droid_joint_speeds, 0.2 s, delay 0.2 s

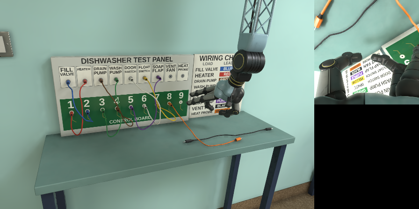R joints 21 52 4 130 5 -31 -56, 620 -170 99, 47 -15 -87, 77 56 32, 23, tips 0 -24 158, 30 124 157, 0 22 160, -30 125 157. Torso joints 705. Camera 117 626 450, 70 -62 -34, -66 -75 3

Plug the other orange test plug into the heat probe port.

[-0.35, 0.03, -0.31, -0.03, 1.19, 0.58, 0.25, 0.85, 0.000, 0.000, 0.000, 0.000, 0.000, 0.000, 0.000, 0.000, 0.000, 0.000, 0.000, 0.000, -0.005]
